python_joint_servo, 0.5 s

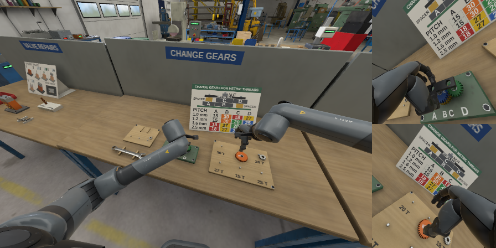R joints 67 82 -71 114 -119 56 -121, 545 -201 138, 1 0 -100, 100 0 1, 60, tips 17 8 124, 27 85 124, 6 84 125, -13 40 66. L joints 27 31 -44 113 10 -90 61, 560 98 77, -1 2 -100, -99 -12 1, 6, tips 16 -30 107, 25 -60 109, 6 -45 64, -14 -43 57. Torso joints 690. Base. Head 7 42. Camera 133 10 601, 74 9 -67, 12 -99 0
right.servo_j([1.176, 1.435, -1.239, 1.992, -2.082, 0.983, -2.116])
right.gripper.move(0.060)
right.move_thumb(0.017, 0.008, 0.124)
right.move_index(0.027, 0.085, 0.124)
right.move_middle(0.006, 0.084, 0.125)
right.move_ring(-0.013, 0.040, 0.066)
left.servo_j([0.479, 0.546, -0.767, 1.974, 0.167, -1.577, 1.067])
left.gripper.move(0.006)
left.move_thumb(0.016, -0.030, 0.107)
left.move_index(0.025, -0.060, 0.109)
left.move_middle(0.006, -0.045, 0.064)
left.move_ring(-0.014, -0.043, 0.057)
torso.move(0.690)
base.move(0.000, 0.000, 0.000)
head.move(0.122, 0.734)

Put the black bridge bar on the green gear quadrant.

right.move_ring(-0.013, 0.041, 0.066)
left.servo_j([0.469, 0.534, -0.782, 1.947, 0.138, -1.567, 1.096])
left.gripper.move(0.000)
left.move_thumb(0.022, -0.048, 0.098)
left.move_index(0.024, -0.044, 0.099)
left.move_middle(0.006, -0.044, 0.064)
left.move_ring(-0.013, -0.043, 0.057)
head.move(0.124, 0.734)
